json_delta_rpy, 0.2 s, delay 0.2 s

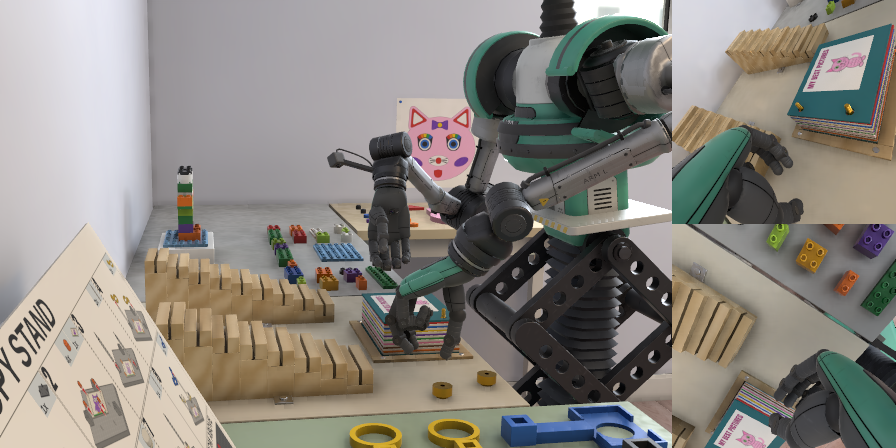R 359 28 104, 14 90 -41, 0 -41 -91, 14, tips 15 33 124, 21 61 125, 4 62 125, -13 62 121, -28 64 110. L 368 351 48, 1 0 -100, -77 64 -1, 35, tips 15 -22 125, 24 -72 125, 6 -72 125, -10 -40 66, -21 -39 59. Base. Camera 663 1334 391, -17 -97 -17, -99 17 1

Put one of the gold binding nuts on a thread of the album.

{"left": {"position": {"x": -10.8, "y": 4.5, "z": 0.3}, "grip": 0.36}}
